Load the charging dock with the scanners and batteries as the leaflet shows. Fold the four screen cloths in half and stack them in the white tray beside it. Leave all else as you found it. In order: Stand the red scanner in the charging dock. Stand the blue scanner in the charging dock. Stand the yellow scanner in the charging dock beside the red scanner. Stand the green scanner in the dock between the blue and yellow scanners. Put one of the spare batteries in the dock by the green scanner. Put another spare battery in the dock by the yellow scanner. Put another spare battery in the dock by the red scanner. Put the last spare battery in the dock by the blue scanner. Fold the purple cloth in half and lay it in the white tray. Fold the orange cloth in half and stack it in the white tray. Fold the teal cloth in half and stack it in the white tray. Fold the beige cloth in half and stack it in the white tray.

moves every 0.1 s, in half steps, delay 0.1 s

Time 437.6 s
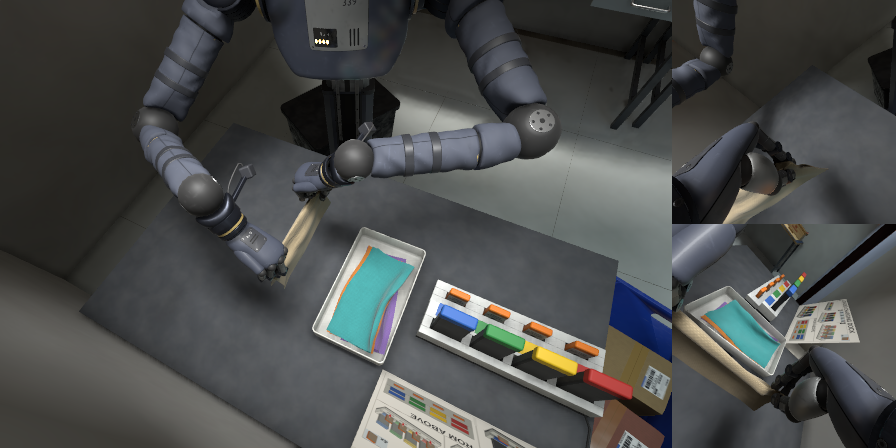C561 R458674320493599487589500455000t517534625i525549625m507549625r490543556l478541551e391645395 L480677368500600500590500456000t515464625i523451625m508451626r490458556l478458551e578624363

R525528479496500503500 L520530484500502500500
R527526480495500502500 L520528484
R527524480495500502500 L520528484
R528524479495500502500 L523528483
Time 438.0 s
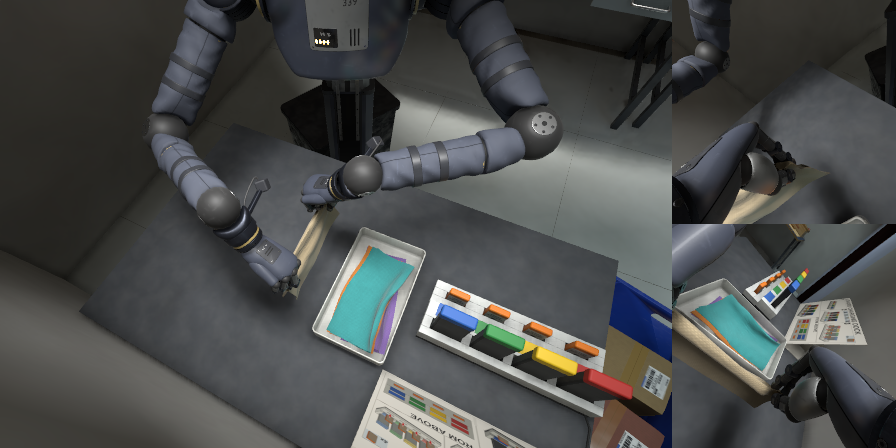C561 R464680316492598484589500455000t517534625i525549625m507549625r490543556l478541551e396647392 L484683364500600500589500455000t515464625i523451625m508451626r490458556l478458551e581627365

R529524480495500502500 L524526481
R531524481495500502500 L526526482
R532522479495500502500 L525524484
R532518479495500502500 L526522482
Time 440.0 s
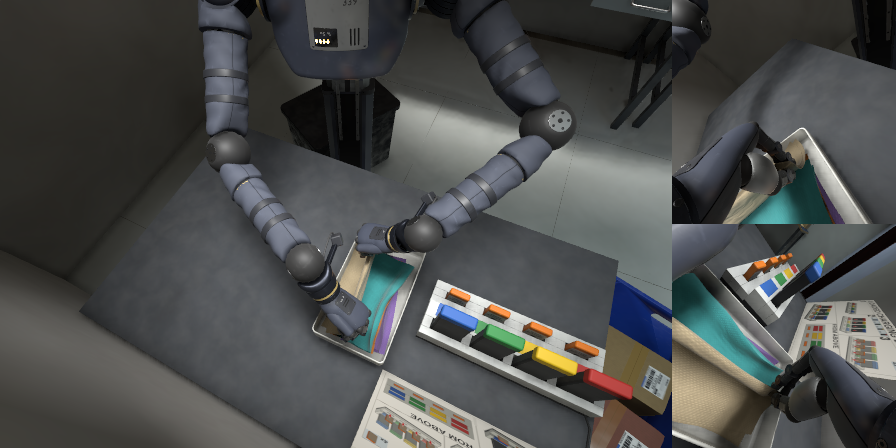C561 R497705297488597477589500455000t517534624i525549625m507549625r490543556l478541551e432651380 L513708346500600500589500455000t515464625i523451625m508451626r490458556l478458551e593634375

R528530486 L530522487
R528528486e537484486 L530520487
R522520489e528482486 L524516490
R514512492e521486491 L515510492
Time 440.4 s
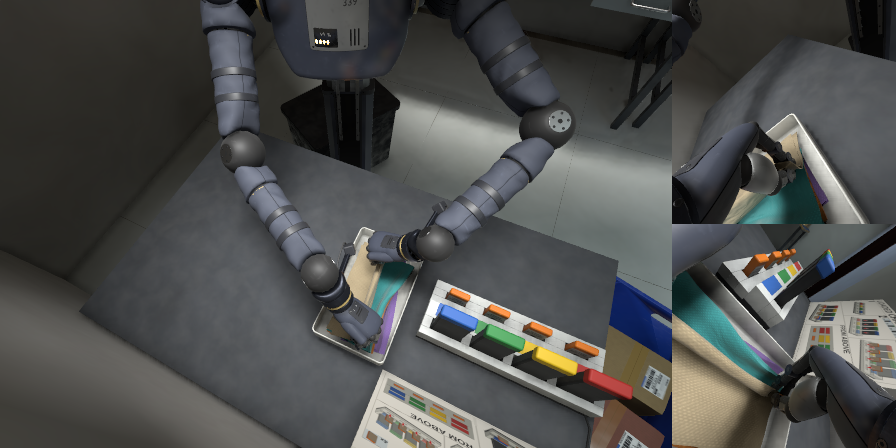C561 R503711294488597477589500455000t517534624i525549625m507549625r490543556l478541551e441649378 L519713344500600500590500455000t515464625i523451625m508451626r490458556l478458551e594636377

R506506497e512492495
L502500501
hold
L500500500
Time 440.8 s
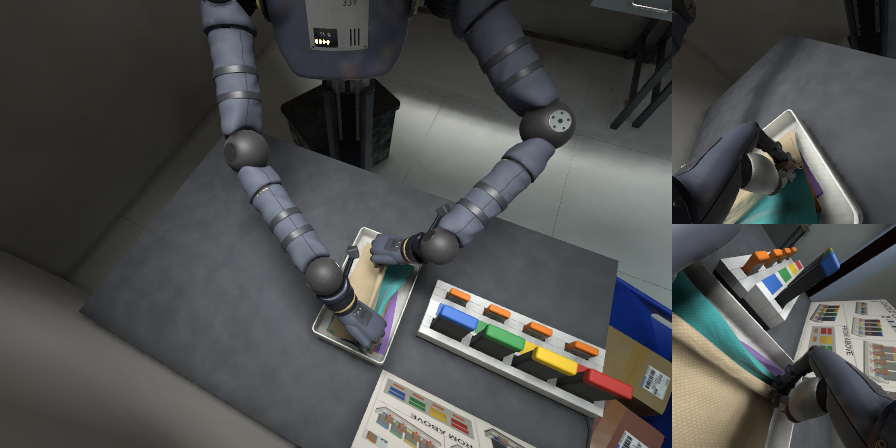C561 R505712293488597477589500455000t517534624i525549625m507549625r490543556l478541551e444647376 L521714343500600500590500455000t515464625i523451625m508451626r490458556l478458551e595636377

Lr500499500
Rt499514496i497496499m499498498r500499502l500499501 Lt501486495i499504498m498504497r500500502l500500501
Rt498503498i499506500m499508500r500498506l501499503 Lt500497498i501492501m499494499r500501503l501503503
Rt498496500i499509500m500514501r500498505l501498507 Lt500505499i500487500m499486500r500502508l501502507
Rt498494500i500514500m500514501r500498507 Lt500508500i500486501m499486500r500501505
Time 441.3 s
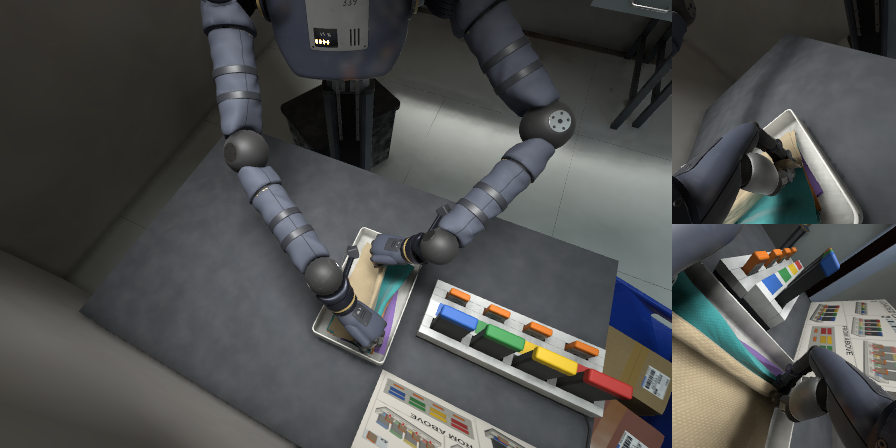C561 R505712293488597477589500455002t517536624i524552626m506554625r490541560l479540553e444647377 L521714343500600500589500455001t515463624i524447626m507447625r490458558l478460553e595636377

Rt499493501i500512500r500499505 Li500490499
Rt500497500i500506500m500503500l500500502 Li500496500m500497500r500500502l500500502
Rl500500502 Lt500501500i500500499r500500502
Lr500500502
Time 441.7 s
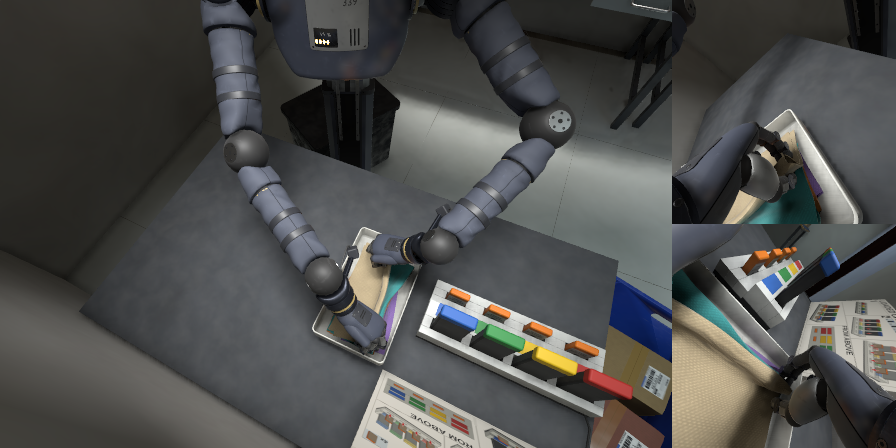C561 R505712293488597477589500455020t515530624i524564625m506565626r490540565l479539559e444647377 L521714343500600500589500455021t515471624i524435626m506436626r490459564l479461559e595636377

hold
Lr500501501
R500498500 L500498500
R501496498
R501492498e493490492 L502496501
R500492500e489488492 L503494499
R501492498e493488492 L507494495
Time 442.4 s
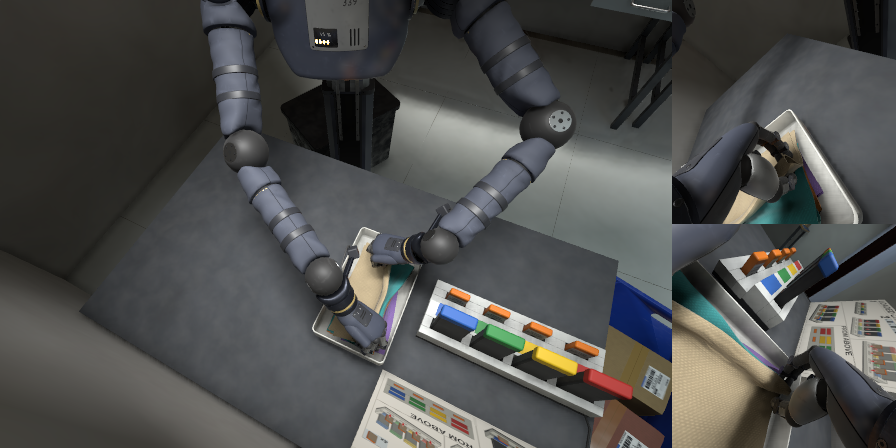C561 R505712293488597477589500455020t515530624i524564625m506564625r490540566l479539560e444646376 L521714343500600500590500455020t515470624i524436625m507436626r490460566l478461559e595636378

R506492497e502490492 L510494494
R511492497e508488493 L515494494
R512492495e510488494 L515492492
R509492496 L515490492
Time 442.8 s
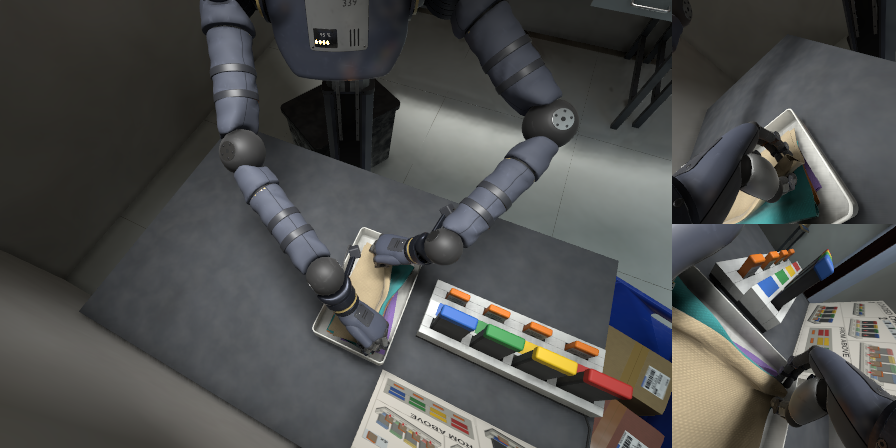C561 R506710292488597477589500455020t515530624i524564625m506564625r490540566l479539560e444644374 L523712342500600500589500455020t515470624i524436625m507436626r490460566l478461559e596635378

R506492497 L512490495
R506486497 L509488496
R505482498 L507484495500502500500e506486497
R502476501 L505476498e507482495
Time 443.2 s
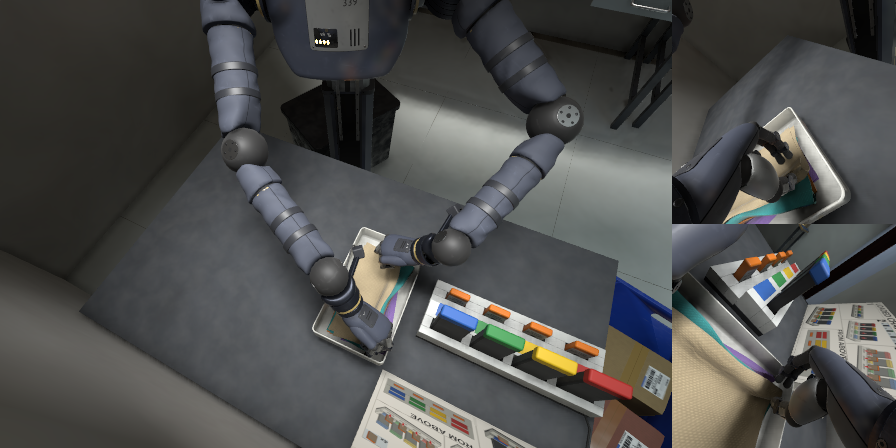C561 R508708291488597477589500455020t515530624i524564625m506564625r490540566l479539560e445642373 L526710340500600500590500455020t515470624i524436625m507436626r490460566l478461559e598634378

R495470504 L502470501
R488460509 L496460503
R481454515 L488452505
R474448518 L485444508
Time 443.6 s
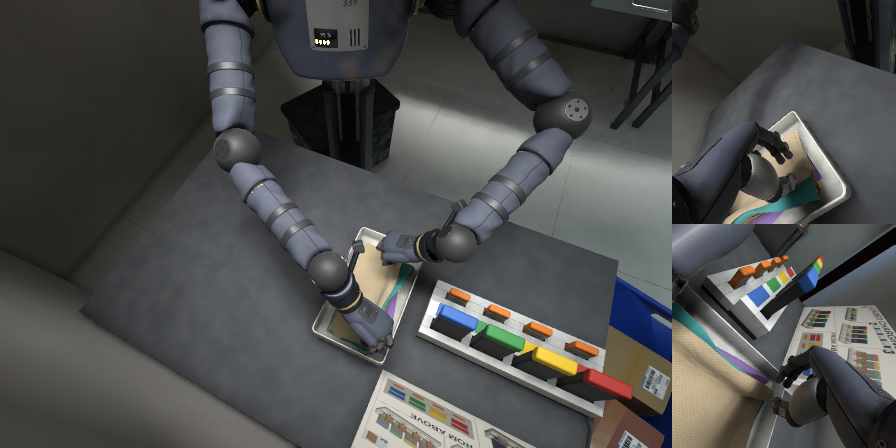C561 R507702292488596477589500455020t515530624i524564625m506564625r490540566l479539560e440641373 L526704340500600500589500455020t515470624i524436625m507436626r490460566l478461559e600631378

R469446519 L481440510
R465448522 L478444511
R465454522 L475448512
R469462519 L477458513e499478490
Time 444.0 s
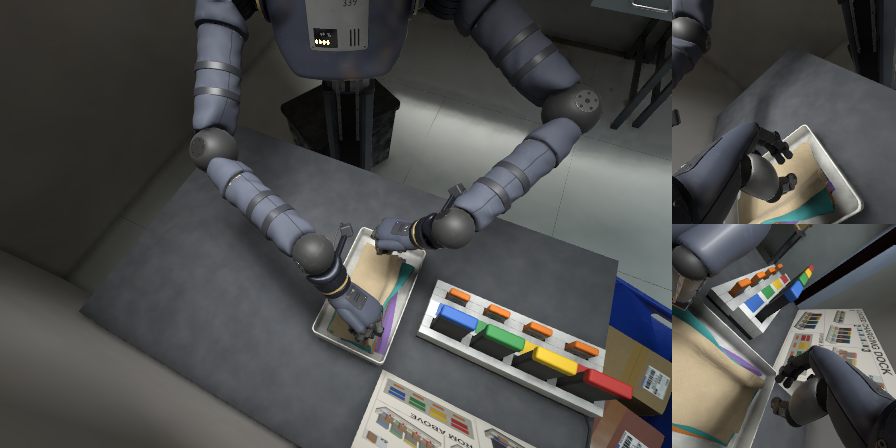C561 R501691296488596476589500455020t515530624i524564625m506564625r490540566l479539560e428640373 L522692342500600500589500455020t515470624i524436625m507436626r490460566l478461559e601626377

R475472516 L478466511
R486486508 L487482507
R496496503
hold
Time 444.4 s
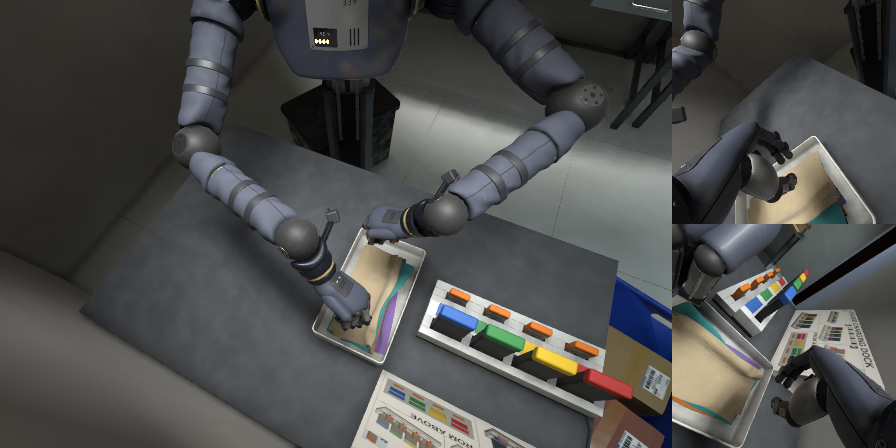C561 R496684300488597476589500455020t515530624i524564625m506564625r490540566l479539560e421639374 L518684344500600500589500455020t515470624i524436625m507436626r490460566l478461559e601623375

hold
R482494515t500495500i500505500m500504500 L501492507t500504500i500495500m500496500
R464486533500496500500t500487500i500513500m500513500 L500484513497500501500t500513500i500487500m500487500
R447478546500494500500t500479500i500521500m500520500 L500476521495500502500t500521500i500479500m500480500
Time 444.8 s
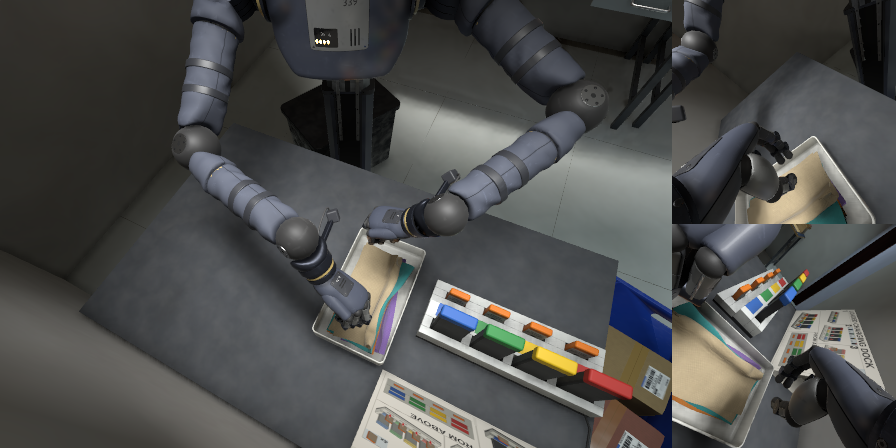C561 R495684301488597477590500455021t515529624i524565625m506565625r490540566l479539560e419639374 L518684345500600500589500455021t515471624i524435625m507435626r490460566l478461559e601623375

R440474556500492500500t500475500i500525500m500525500 L500472525495500502500t500525500i500475500m500478500
R438474560500492500500t500474500i500526500m500526500 L503470524496500503500t500525500i500474500m500474500
R439476558502492501500t500480500i500521499m500522500 L503472524496500503500t501519499i500480499m500477499
R439476558503492499500t500486498 L501472523496500503500t500515498m500484499
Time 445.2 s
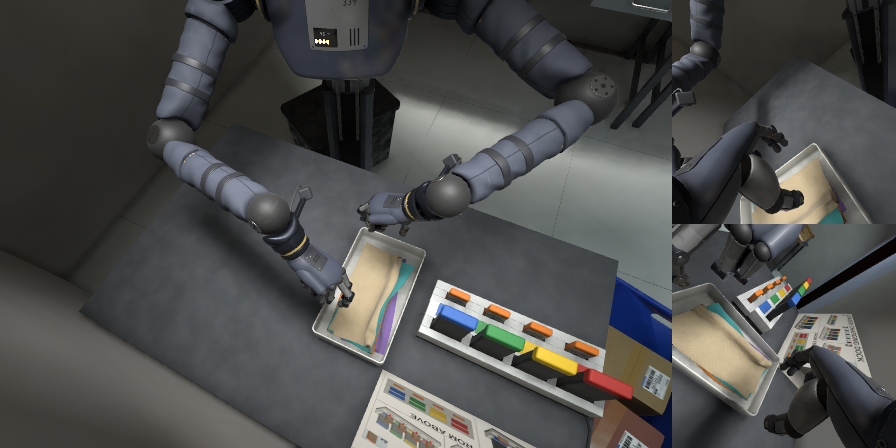C561 R483679312490596475592500460076t515502625i524593626m507593626r490540566l479539560e404640381 L518679349498600496589500455075t515498625i524407626m507409626r490460566l478461559e605620378

R438476560503492499500m500506499 L501472523495500502500i500495499
R436474559502492501500t500497499 L503472524495500502500t500504499
R436474559502492501500 L502472526496500503500
R439474558502492501500i500502499 L503472524496500503500
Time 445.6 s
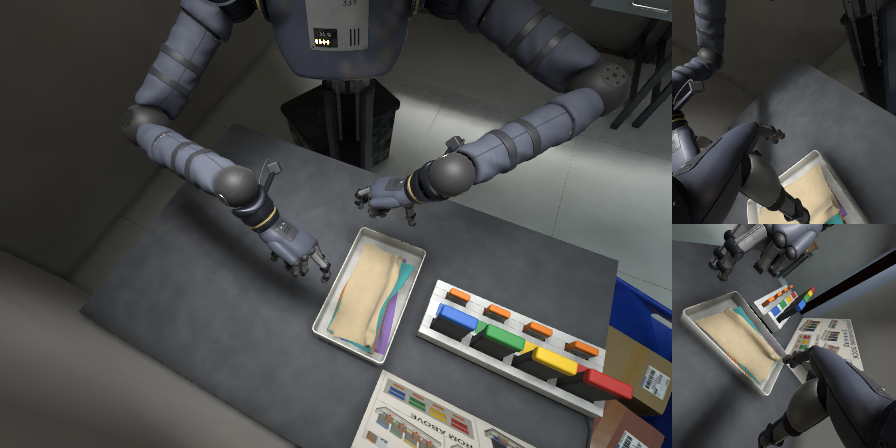C561 R470674324491596475594500465096t515488623i524604625m507606625r490540566l479539560e389637391 L519673354497600493589499455096t515512623i524394624m507394625r490460566l478461559e609618381

R439476558500492500500 L501472523496500503500
R437476557500492500500 L501472523496500503500
R436474559502492501500i500503499 L503472524496500503500
R436474559503492499500 L503472524496500503500
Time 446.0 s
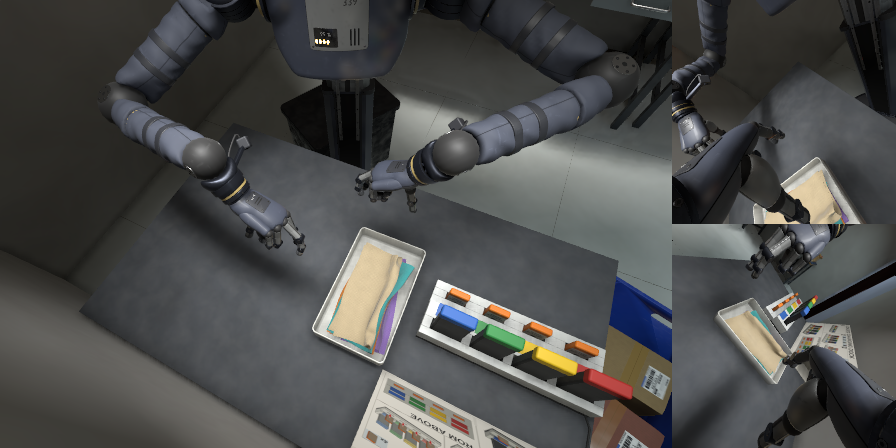C561 R456668336492596474596500471096t515488623i524602625m507606625r490540566l479539560e376632403 L519666359495599490589500455096t515512623i524394624m507394625r490460566l478461559e612616384

R439474558503492499500 L503472524496500503500
R439476558502492501500 L503472524495500502500
R441476554500492500500 L501474523495500502500
R451480544500494500500 L501478519
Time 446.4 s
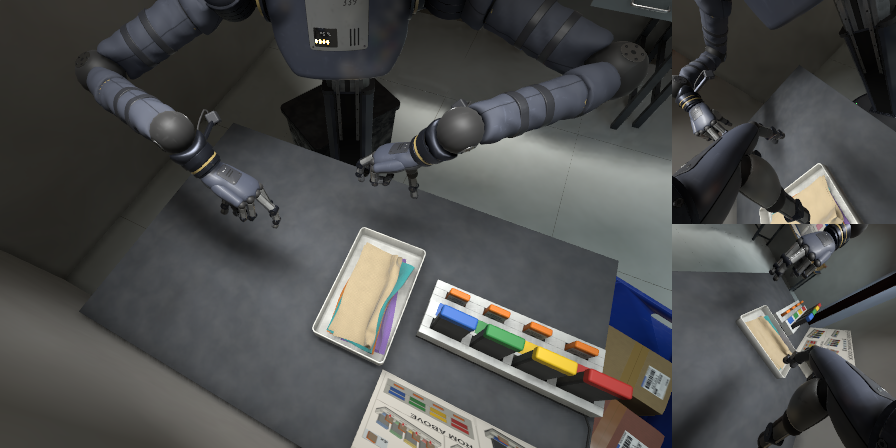C561 R443663349494596475597500477096t515488623i524605625m507606625r490540566l479539560e365623418 L519660364493599486589500455096t515512623i524394624m507394625r490460566l478461559e616613387

R466486529 L500486513499500502500e506488506
R483494514 L502494505
L502498501
R500500500
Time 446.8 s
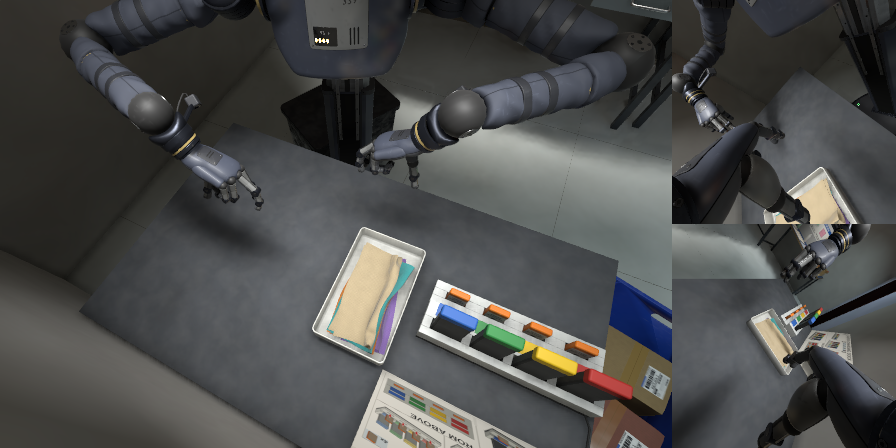C561 R436659356494596474598500479096t515488623i524605625m507606625r490540566l479539560e360615428 L519657367492598484589500455096t515512623i524394624m507394625r490460566l478461559e617611388

R500500500
hold
hold
hold
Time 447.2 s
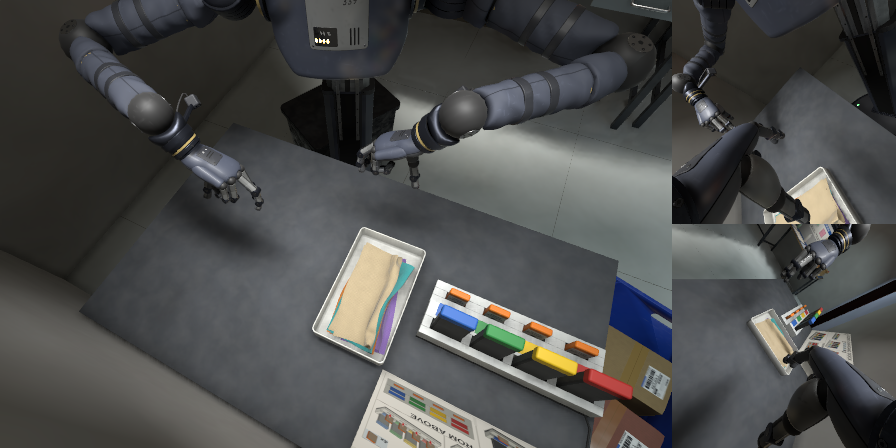C561 R436659356494596474598500479096t515488623i524605625m507606625r490540566l479539560e360615428 L520657367492598485589500455096t515512623i524394624m507394625r490460566l478461559e617611388

hold
hold
hold
hold
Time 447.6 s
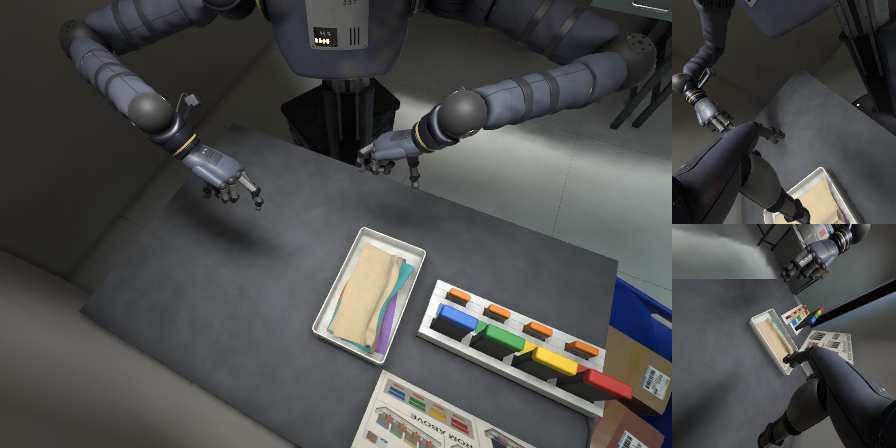C561 R436659356494597474598500479096t515488623i524605625m507606625r490540566l479539560e360615428 L520657367492599485589500455096t515512623i524394624m507394625r490460566l478461559e617611388

hold
hold
hold
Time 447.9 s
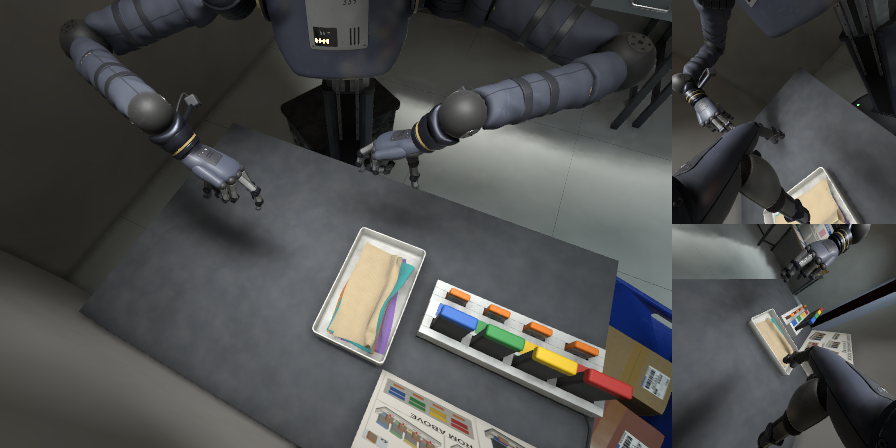C561 R436659356494597474598500479096t515488623i524605625m507606625r490540566l479539560e360615428 L520657367492598485589500455096t515512623i524394624m507394625r490460566l478461559e617611388

hold
hold
hold
hold
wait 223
done
